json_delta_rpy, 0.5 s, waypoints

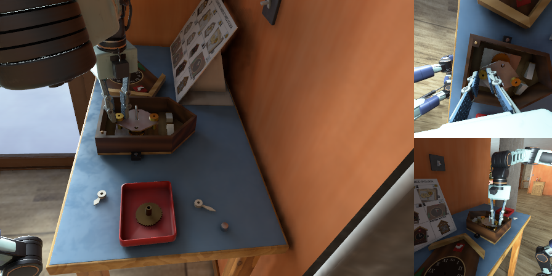R 453 250 69, 0 0 -100, 95 31 0, 22. Camera 426 -377 540, 32 68 -66, 94 -32 13

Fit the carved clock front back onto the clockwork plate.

{"arm": {"position": {"x": 0.0, "y": -1.5, "z": 2.1}, "rotation": {"roll": 0.0, "pitch": 0.0, "yaw": -0.5}, "grip": 0.24}}
